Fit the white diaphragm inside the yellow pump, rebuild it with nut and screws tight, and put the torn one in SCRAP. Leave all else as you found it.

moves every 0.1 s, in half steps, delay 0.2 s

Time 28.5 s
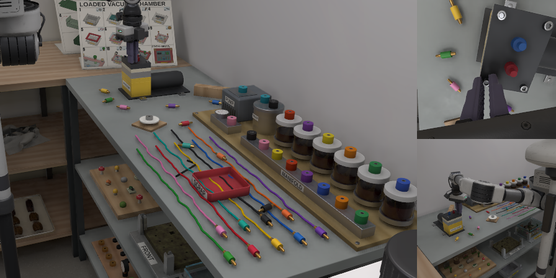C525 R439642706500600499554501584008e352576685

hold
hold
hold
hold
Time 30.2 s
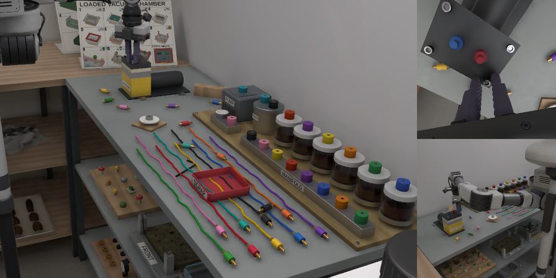C525 R439642706500600499592500460015e351585687

R500500500500610500500
R501500498500610500500
R501502498500608500500
R500500500500608500500e503522504
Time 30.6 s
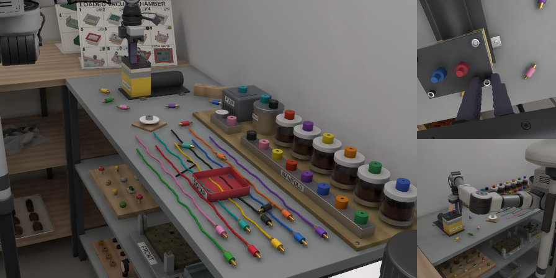C525 R438642706500600499533499406015e351588688

R500500500500610500500
R502500501500610500500
R500500500500608500500
R500500500500608500500
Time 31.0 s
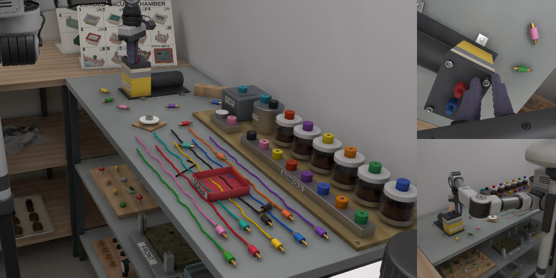C525 R439642706500600499454499411015e351592688

R500500500500610500500
R500500500500610500500
R500500500500608500500
R500500500500608500500
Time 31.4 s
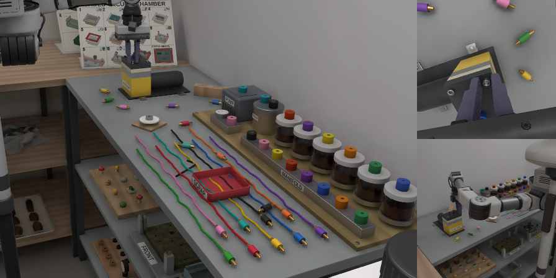C525 R439642706500600499401500483015e352595689

R500500500500610500500
R500502500500604500484e504514502
R500500500500576500500
R500500500500544500500
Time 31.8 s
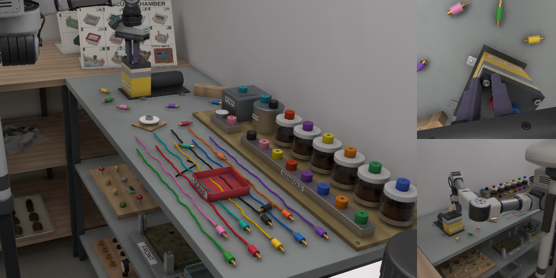C525 R439642706500600499414500552015e352597689

R500500500500508500500
R500500500500476500500
R500498500500438500500
R500498500500406500500
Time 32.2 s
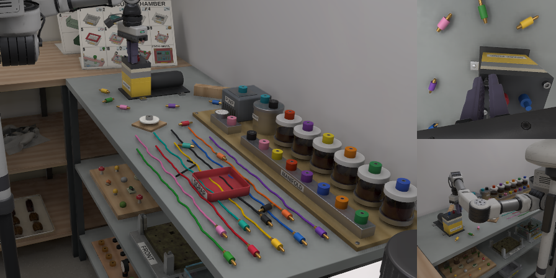C525 R439642706500600499429501570008e352598689

R500498500500392500500
R500498500500392500500
R500498500500392500500
R500498500500390500500e498494499
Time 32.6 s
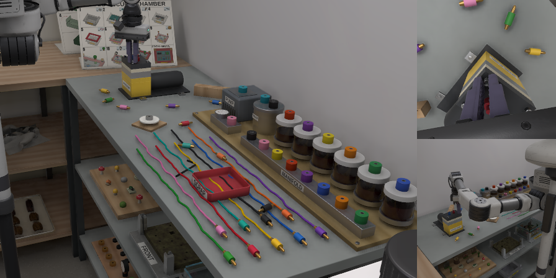C525 R439642706500600499400500509008e352596689

R500498500500390500500
R500498500500392500500
R500498500500392500500
R500496500500390500500
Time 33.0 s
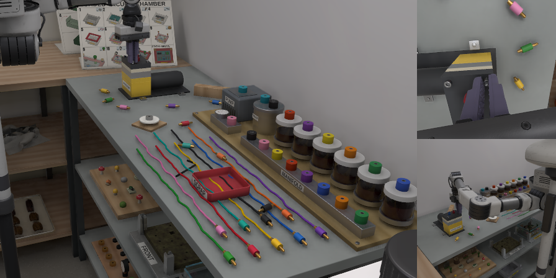C525 R439642706500600500425500433008e351594689

R500496500500390500500
R500496500498392499500
R500496500498392499500
R500496500500390500500
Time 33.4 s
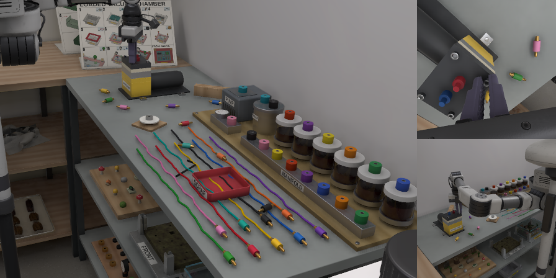C525 R439642706500600500498500400008e351591688

R500496500500390500500
R500496500500392500500
R500496500500392500500
R500494500498390499500
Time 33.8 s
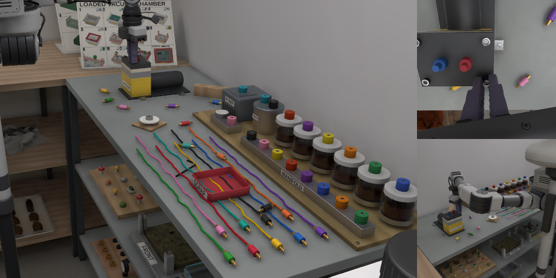C525 R439642706500600500571500430008e351587688

R500494500498390499500e497486496
R500494500500392500500
R500494500500392500500
R500494500500390500500
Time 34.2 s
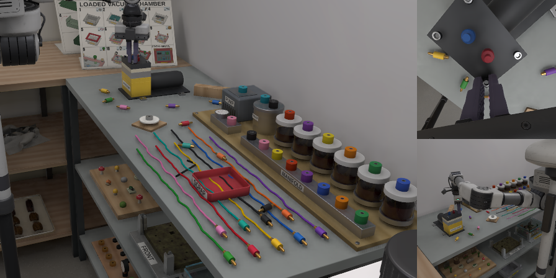C525 R439642706500600499600500504008e351583687

R499494502500390500500
R499494502500394500500
R500496500500410500500
R500500500500430500500
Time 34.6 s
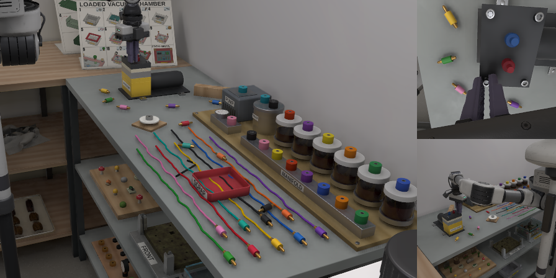C525 R439641706500600499565501576008e352578686

R500500500500460500500
R498500499
hold
hold
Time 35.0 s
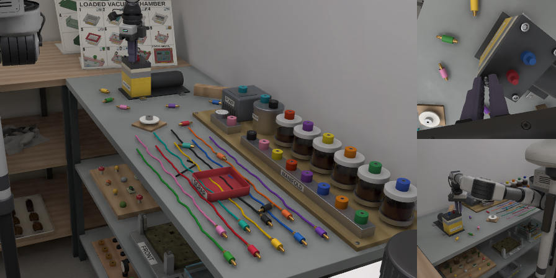C525 R439641706500600499528501596008e352573684

R500502500500500500510
R500504500500500500507
hold
hold
hold
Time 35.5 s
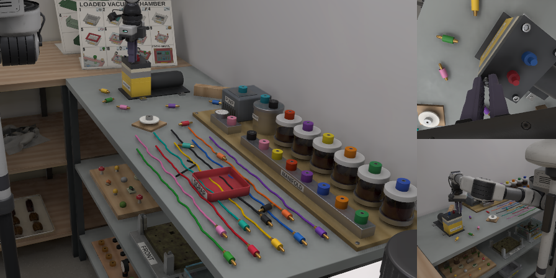C525 R439642706500600499528501596008e352574684

hold
hold
hold
R500498500500544500500
R500498500500588500500e494530508
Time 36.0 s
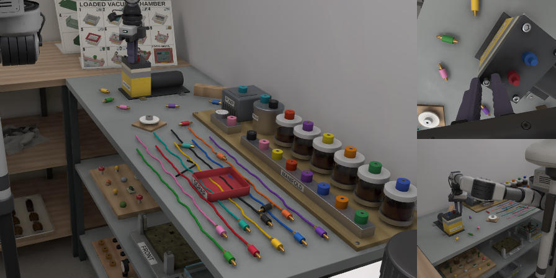C525 R439642706500600499528501596015e352574684

R500498500500606500500
R500498500500606500500
R500498500500606500500
R500498500500606500500
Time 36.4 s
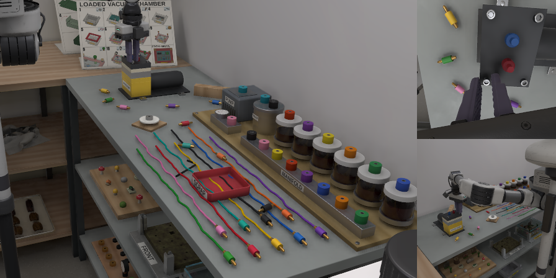C525 R439641706500600499579500562015e352578686

R500498500500606500500
R500498500500606500500
R500498500500608500500
R500498500500608500500
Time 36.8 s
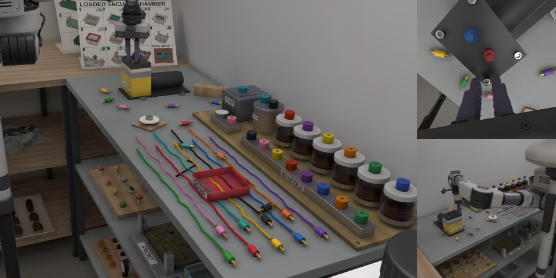C525 R439641706500600499599500487015e351583687

R500496500501606498500
R503496499501602498500e500524504
R510496503502578501500
R524494510500552500500
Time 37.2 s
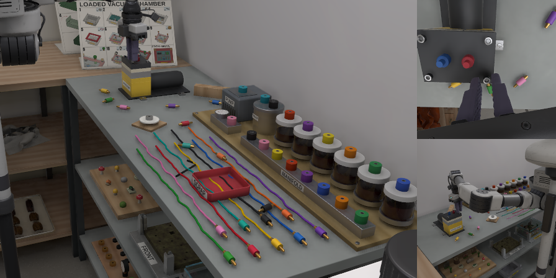C525 R439640706501600499560499420015e351586687

R544496520500538500500
R555500529500536500500
R546506524500536500500
R526508516502542501500
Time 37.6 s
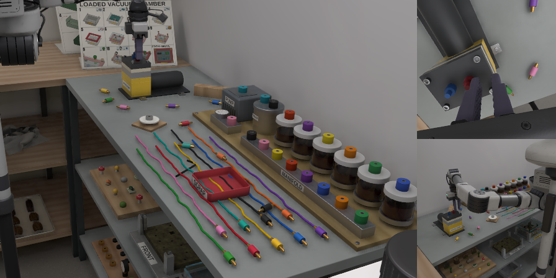C525 R445639709500600499524499403015e357589689

R510506507502566501500
R504504502500590500500
R502506501501602498500
R500506500501606498500
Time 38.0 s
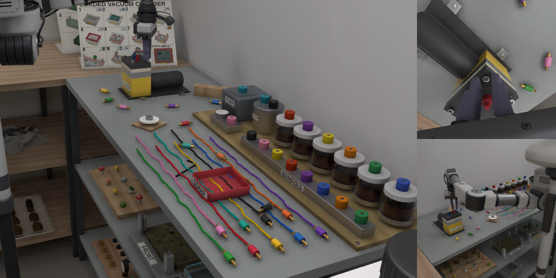C525 R451640712500600499481499402015e364590691

R498504499500608500500
R500502500500606500500
R500504500500606500500
R500506500500606500500e504514502
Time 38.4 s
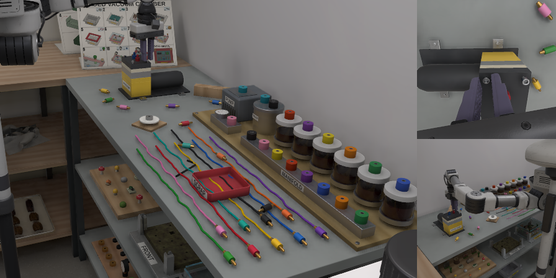C525 R451641712500600499417500445015e364593691

R500504500502606501500
R500504500502606501500
R500504500500608500500
R500504500500600500500
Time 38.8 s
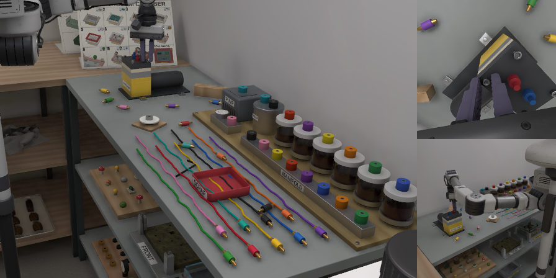C525 R451642712500600500402500520015e364595691

R500502500500562500500
R500500500500522500500
R500500500
hold
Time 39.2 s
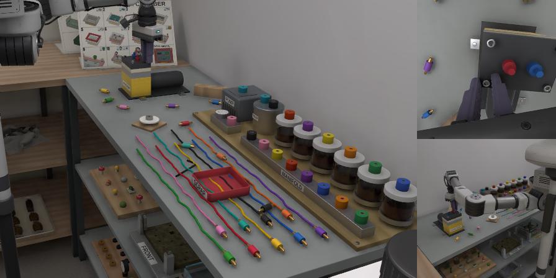C525 R451643712500600499429501571015e364596692

R500500500500500500484
hold
hold
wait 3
R500500500500492500500
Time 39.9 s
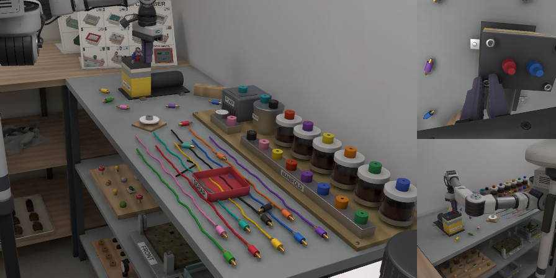C525 R451643712500600499430501571009e364596692

R500500500500454500500
R500500500500414500500e502504501
R500500500500396500500
R500500500500390500500
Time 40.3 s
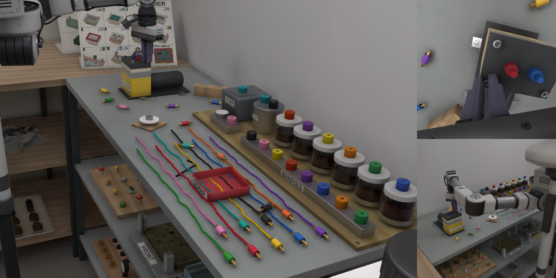C525 R451643712500600499415501553008e364596692

R500500500500388500500
R500500500500388500500
R500500500498390499500
R500500500498390499500
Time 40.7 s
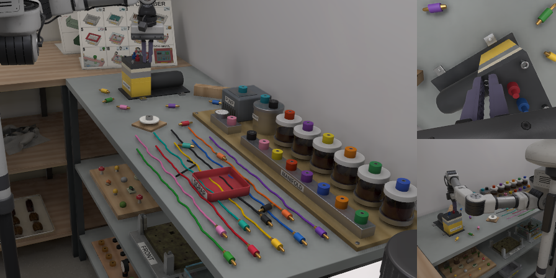C525 R451643712500600500404500474008e364596692

R500500500500388500500
R500500500500388500500
R500500500500388500500
R500500500498388499500
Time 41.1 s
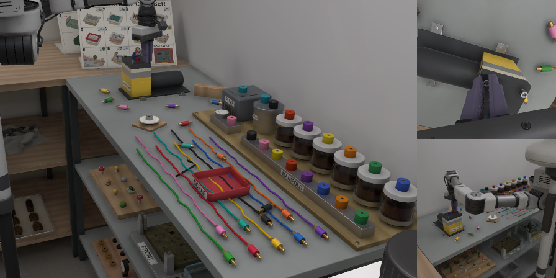C525 R451643712500600500455500411008e364594691

R500500500498388499500
R500500500500390500500
R500500500500390500500
R500500500498388499500
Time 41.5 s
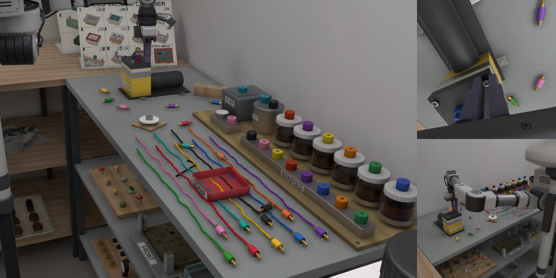C525 R451643712500600500536500407008e364591691

R499500502498388499500
R499500502500388500500
R499500502500388500500
R500500500500390500500
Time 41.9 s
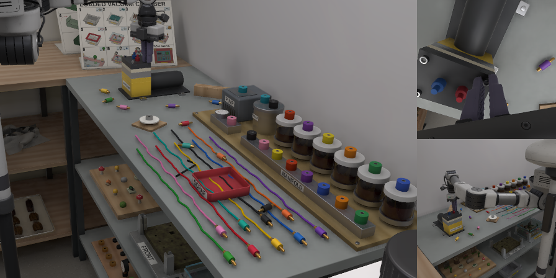C525 R451643712500600499597500474008e364587690

R499500502500390500500
R499500502500388500500e499490497
R499500502500388500500
R499500502500390500510
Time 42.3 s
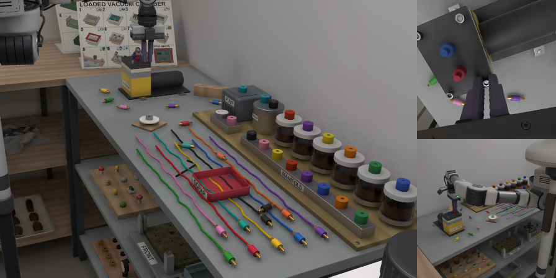C525 R451643712500600499589500545008e364585690

R499500502500402500507
R499500502500422500500
R499500502500454500500
hold
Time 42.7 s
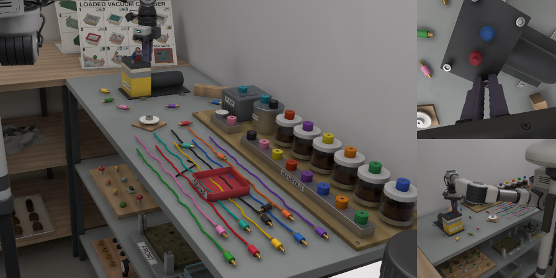C525 R451643712500600499533501594009e364581689

hold
hold
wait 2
R500500500500528500500
R500500500500558500500
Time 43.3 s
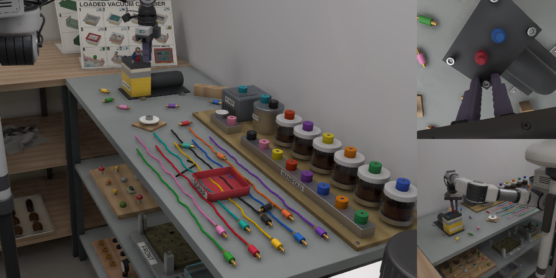C525 R451643712500600499521501598015e364580689

R500500500500582500500
R500500500500600500500
R500500500500608500500
R500500500500608500500e495524504
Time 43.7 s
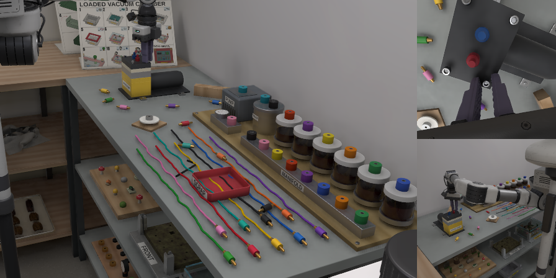C525 R451643712500600499556501583015e364582689

R500502500500610500500
R501500498500610500500
R501500498500610500500
R500500500500610500500
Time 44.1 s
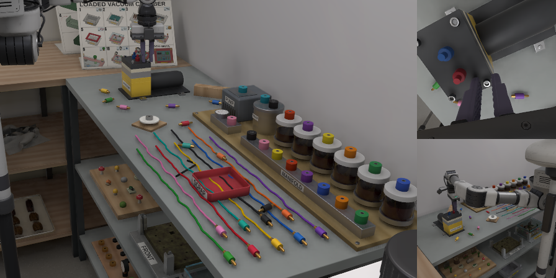C525 R451643712500600499599500517015e364586690

R500500500500608500500
R500500500500608500500
R500500500501610498500
R500500500501610498500
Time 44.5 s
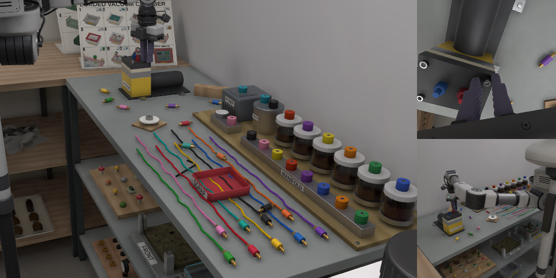C525 R451643712500600499579500439015e364589691

R500500500500610500500e499518502
R500500500500610500500
R500502500500608500500
R500500500502608501500
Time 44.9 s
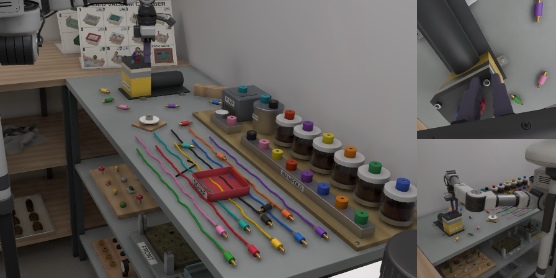C525 R451643712500600499509499400015e364592691

R500500500502610501500
R500500500500610500500
R500500500500610500500
R500500500500610500500
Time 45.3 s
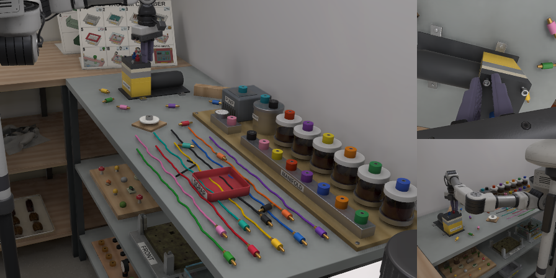C525 R451643712500600500434500425015e364594691

R500500500500610500500
R500500500500608500500
R500500500502608501500e504514502
R500500500502604501484
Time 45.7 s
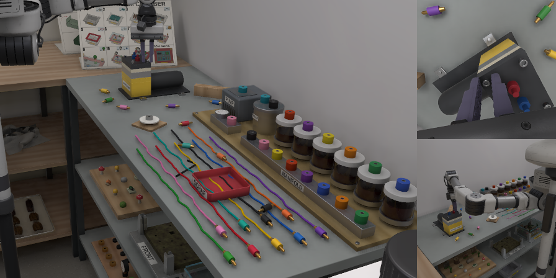C525 R451643712500600499400500498015e364595691

R500500500500578500500
R500500500500544500500
R500500500500508500500
R500500500500476500500
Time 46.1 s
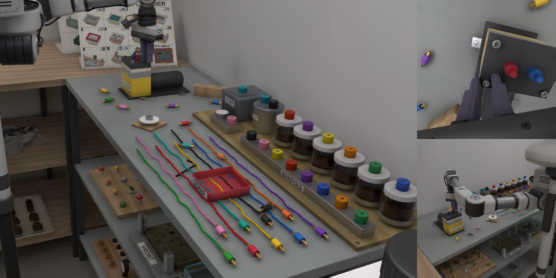C525 R451643712500600499424501564015e364597692

R500500500500436500500
R500500500500404500500
R500500500500392500500
R500500500500390500500
